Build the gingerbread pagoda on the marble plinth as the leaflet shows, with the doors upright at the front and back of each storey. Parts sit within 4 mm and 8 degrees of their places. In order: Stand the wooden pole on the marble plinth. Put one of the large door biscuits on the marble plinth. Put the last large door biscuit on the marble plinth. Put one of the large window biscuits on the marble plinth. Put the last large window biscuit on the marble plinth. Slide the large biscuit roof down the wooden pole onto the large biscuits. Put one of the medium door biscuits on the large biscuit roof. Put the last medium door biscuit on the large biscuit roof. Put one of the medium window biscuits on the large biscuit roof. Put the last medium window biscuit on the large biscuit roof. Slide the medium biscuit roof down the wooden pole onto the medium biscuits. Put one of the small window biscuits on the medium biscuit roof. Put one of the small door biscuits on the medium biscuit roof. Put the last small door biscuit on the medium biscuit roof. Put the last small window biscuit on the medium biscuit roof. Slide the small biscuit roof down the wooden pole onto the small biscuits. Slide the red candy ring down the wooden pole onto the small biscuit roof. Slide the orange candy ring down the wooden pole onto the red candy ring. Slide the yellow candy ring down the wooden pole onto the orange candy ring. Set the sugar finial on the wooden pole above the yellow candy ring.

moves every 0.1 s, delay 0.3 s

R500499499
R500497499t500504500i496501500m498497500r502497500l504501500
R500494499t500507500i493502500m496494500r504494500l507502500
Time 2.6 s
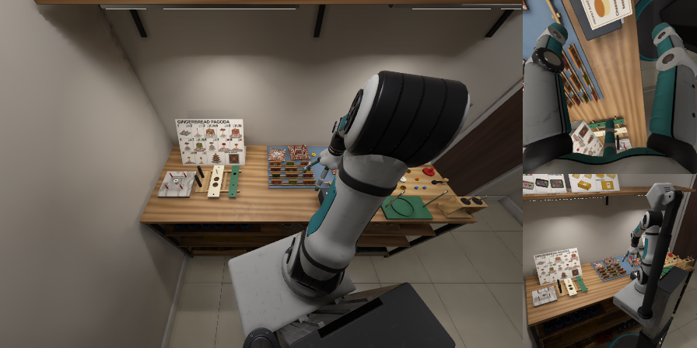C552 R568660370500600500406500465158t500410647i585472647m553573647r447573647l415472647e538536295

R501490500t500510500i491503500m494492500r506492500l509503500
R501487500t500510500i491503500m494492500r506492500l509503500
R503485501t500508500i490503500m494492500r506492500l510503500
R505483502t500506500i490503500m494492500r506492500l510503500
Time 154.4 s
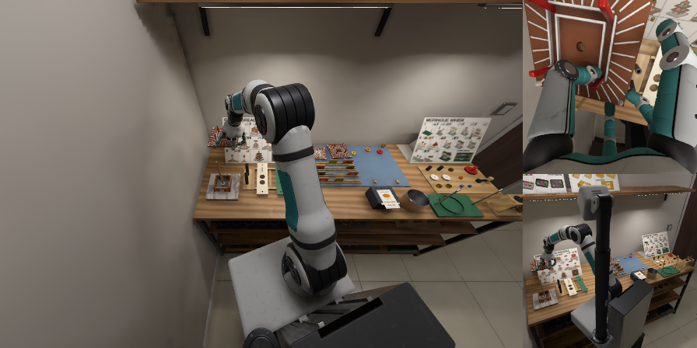C552 R458657422480596521567529432050t500467646i589471645m519527646r481526645l411471645e507553324

R494504458
R494504457
R494504457
R494504457
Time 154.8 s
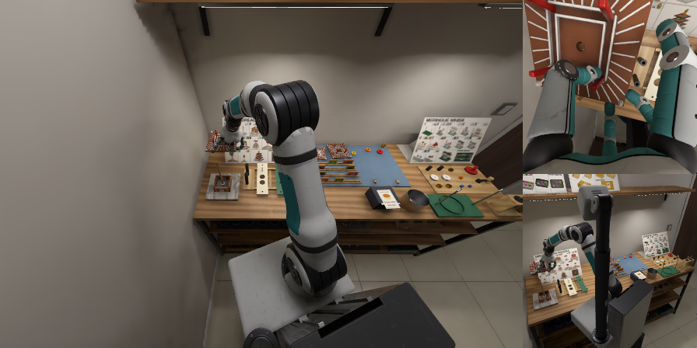C552 R456658410480596521567529432050t500467646i589471645m519527646r481526645l411471645e508547316

R494504459
R496506470
R498508482501499500500
R500508492
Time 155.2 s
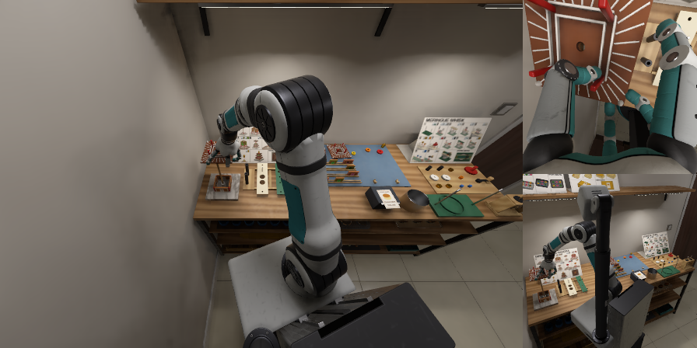C552 R453660395480596521567529432050t500467646i589471645m519527646r481526645l411471645e509543308

R501506497
R502503499499500501500
hold
hold
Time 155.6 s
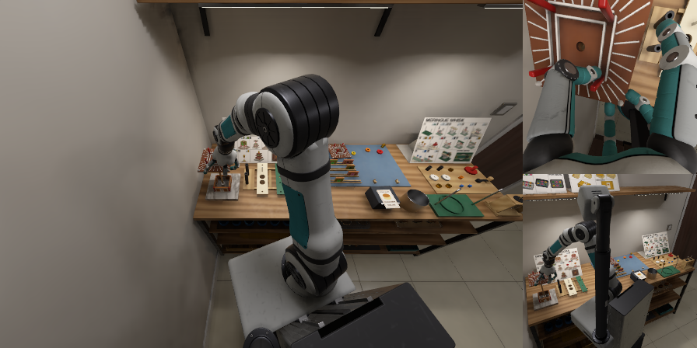C552 R452664386480596522568529432050t500467646i589471645m519527646r481526645l411471645e509541305

hold
R501513499
R501529499
R501541499
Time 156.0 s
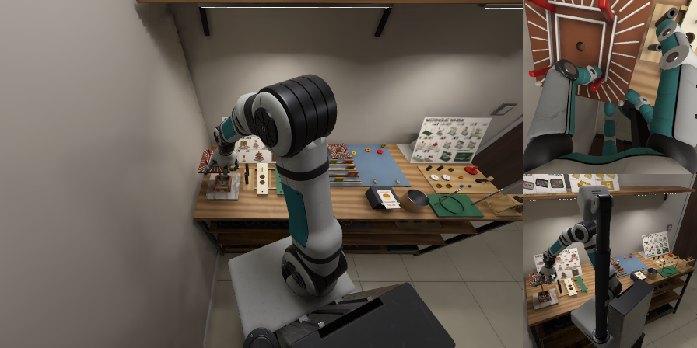C552 R452665386480596521567529432050t500467646i589471645m519527646r481526645l411471645e508542305

R501545500
R502548499
R502547499
R502544499
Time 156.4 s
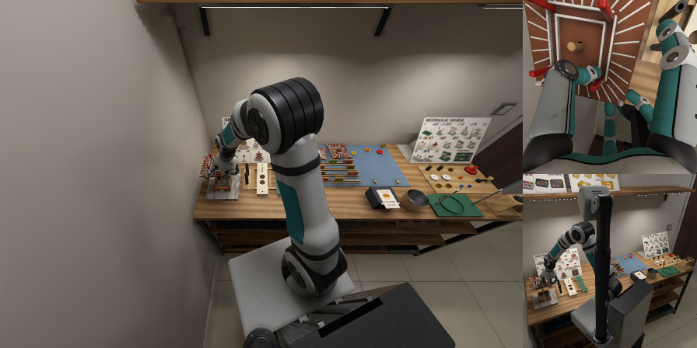C552 R451678386480596520568528432050t500467646i589471645m519527646r481526645l411471645e503547314

R502540499
R502529499
R501519499
R501511499
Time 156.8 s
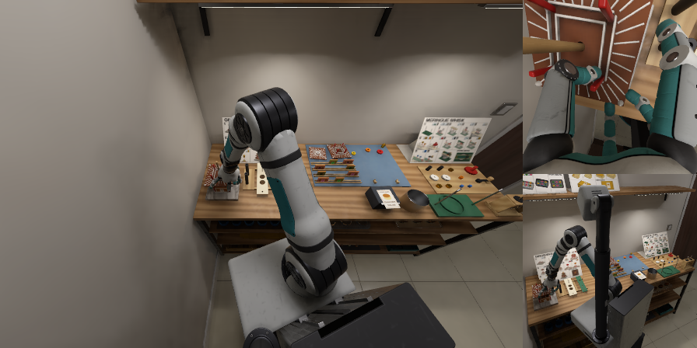C552 R452699386480596520568528432050t500467646i589471645m519527646r481526645l411471645e496557324

R501507499
R501502499501500500500
hold
hold
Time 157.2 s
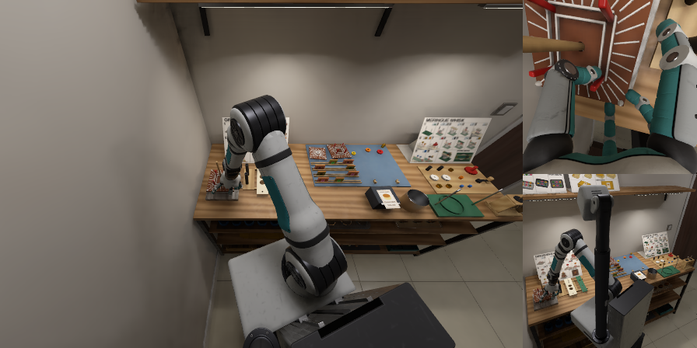C552 R452707385480596521567529432050t500467646i589471645m519527646r481526645l411471645e494561327

hold
R501499500t501518492m490488494r509489495
Rt500506498m497496499r503496499
Rt500499500m500501500r500501500
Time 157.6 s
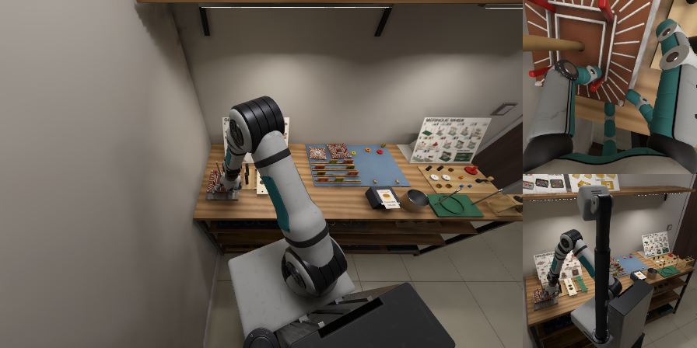C552 R452708385480596521568529432050t500467646i589471645m519527646r481526645l411471645e494561327

hold
Rt500499500m500501500r500501500
Rt500499500m500501500r500501500
Rt500497500i502499499m502502500r498502500l498500499
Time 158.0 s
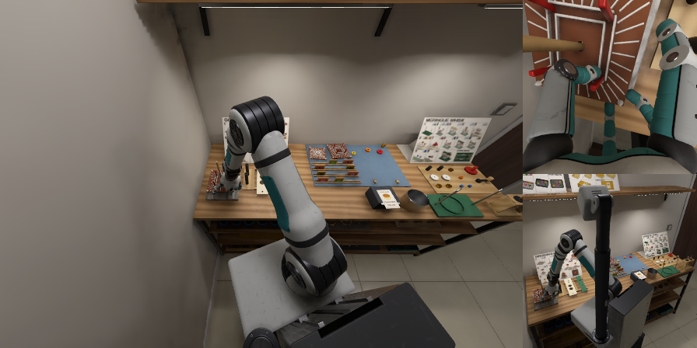C552 R452708386480596521568529432054t500465647i589471645m521528646r479528646l411471645e494561327

Rt500492500i509497496m504506500r496506500l491497495
Rt500490500i513496493m506509500r494509500l487496492
Ri513496492l487496492
Ri512496491l488496492
Ri511496491l491497494
Rl492497494
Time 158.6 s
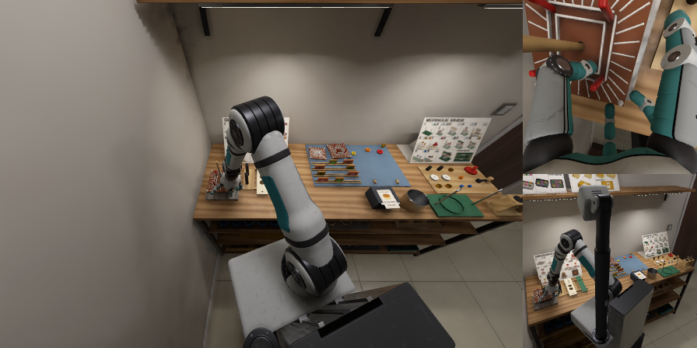C552 R452708386480596521568529432073t500455647i601468639m526536646r474536646l400467639e494561327

Ri505498496l495498495
Rr500500501l497499497
hold
hold
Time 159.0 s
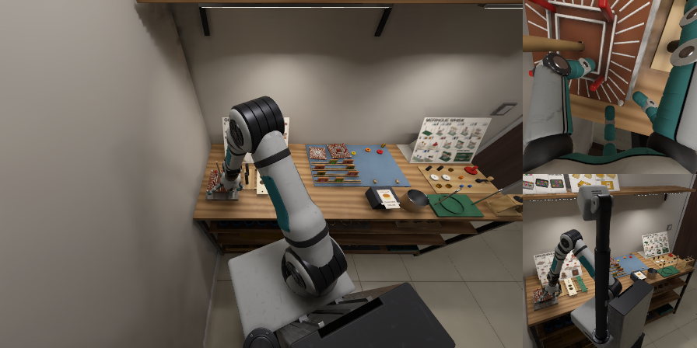C552 R452708386480596521568529432076t500454647i612464630m527538646r473537646l389464631e494561327

R501490500t500504500m499498501r502498500
R501481500t500507500m497495501r504495500
R501472500t500510500m495492500r506492500
R502467500t500511500m493491500r506491500
